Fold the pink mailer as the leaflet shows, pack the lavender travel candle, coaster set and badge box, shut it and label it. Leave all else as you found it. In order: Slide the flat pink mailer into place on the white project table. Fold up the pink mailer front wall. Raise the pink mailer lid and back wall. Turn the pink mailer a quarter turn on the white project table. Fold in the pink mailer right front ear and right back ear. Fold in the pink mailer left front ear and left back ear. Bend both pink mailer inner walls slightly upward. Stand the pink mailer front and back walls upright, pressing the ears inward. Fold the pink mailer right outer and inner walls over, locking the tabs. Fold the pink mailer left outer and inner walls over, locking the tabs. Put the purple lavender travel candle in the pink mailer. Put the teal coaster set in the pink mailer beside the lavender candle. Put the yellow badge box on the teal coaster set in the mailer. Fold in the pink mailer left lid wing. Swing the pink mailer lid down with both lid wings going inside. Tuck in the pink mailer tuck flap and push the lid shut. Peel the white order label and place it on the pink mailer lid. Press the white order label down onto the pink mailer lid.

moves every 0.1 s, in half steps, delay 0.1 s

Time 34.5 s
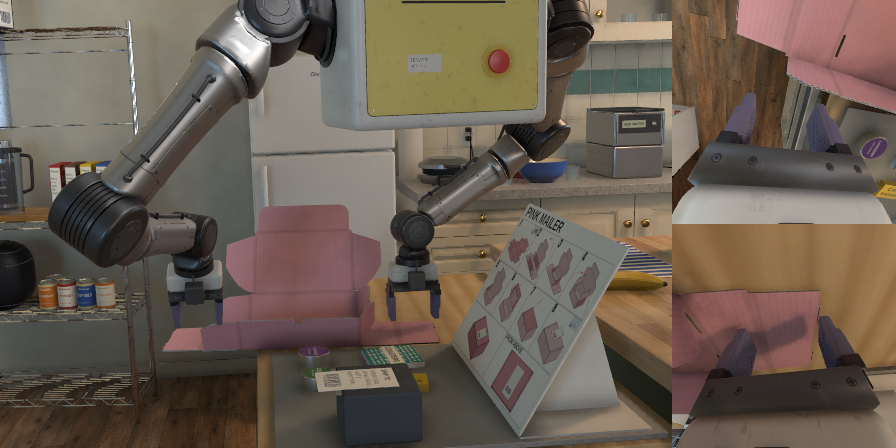C510 R535623656500600500599500511078e601529668 L433609612497594534599500511063e418544519

hold
hold
hold
hold
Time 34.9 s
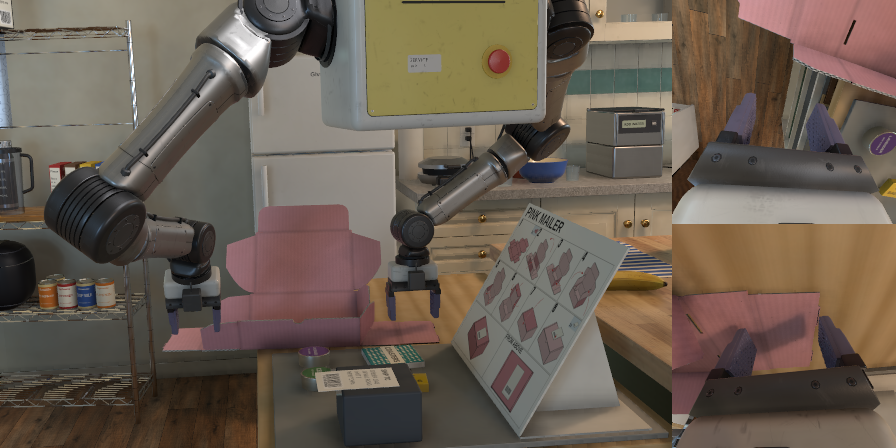C510 R535622657500600500599500511078e601529668 L432610609496594534599500511063e418543517

R488504466500514500516 L470506510500514500500
R477510434500524500500 L444514520498524499500
R479520446500518500500 L450524525499518502500
R492526481 L483534525
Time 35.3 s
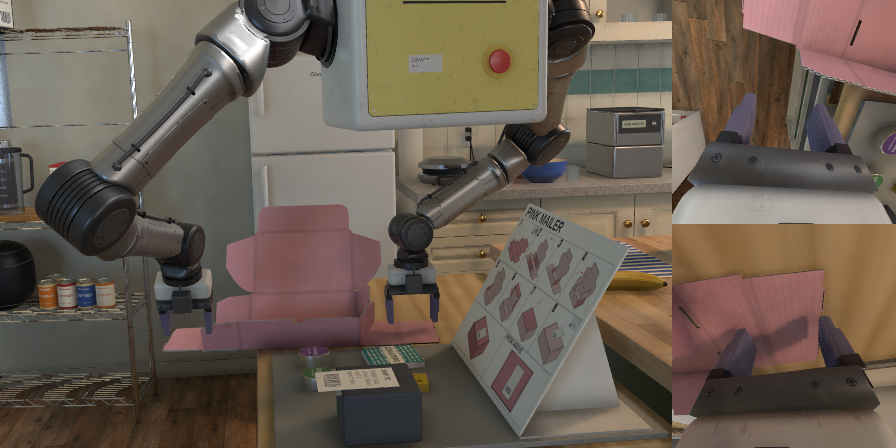C510 R533624650500600500600500502080e600533666 L427612612500594534600500502063e413540521

R507526500 L507536523
R504522501 L504528521
L508512539500500500500
R498512499 L518498565
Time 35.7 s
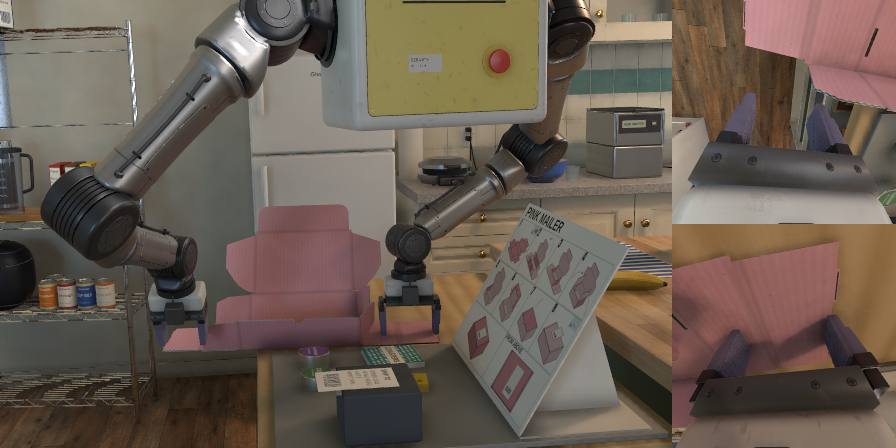C510 R533628648500600500600500499094e599536664 L425619617500594534600500499063e414544526

L524492577
L527496576
L531502574
L529496573
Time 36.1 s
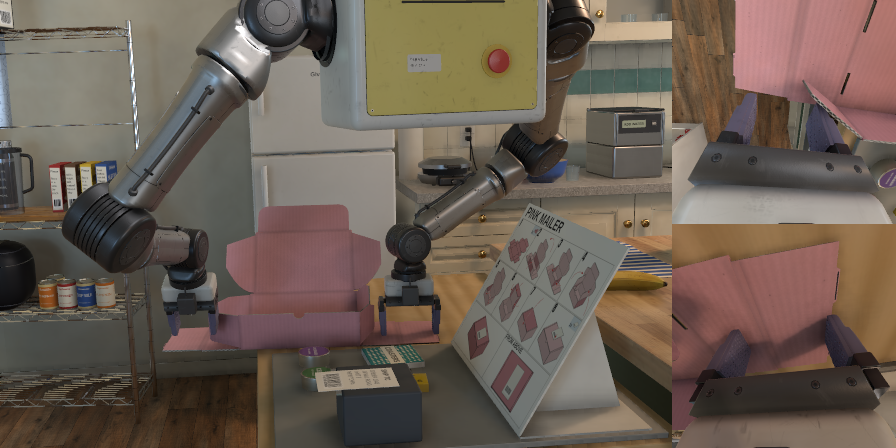C510 R533628648500600500600500499094e599536664 L429618632501594534600500498063e418552538

L534490557
L547492534
L550496511
L548500497
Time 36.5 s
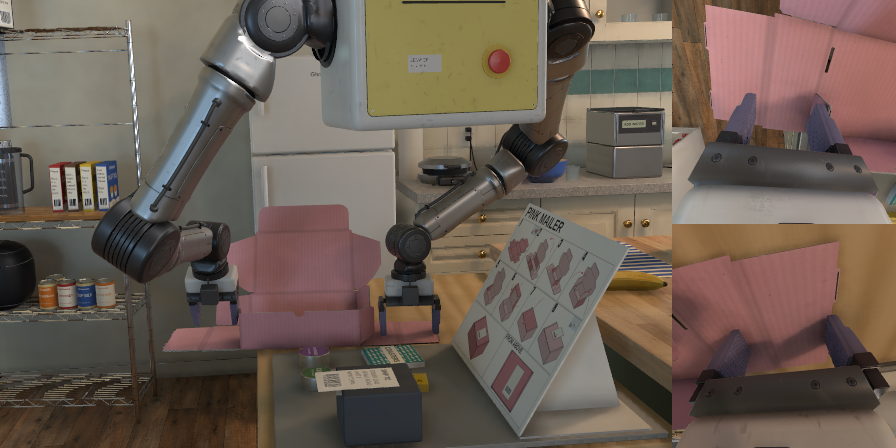C510 R533628648500600500600500499094e599536664 L438617644500594534600500499063e424558549

L545506484
L539508479
L522506481
L503502492
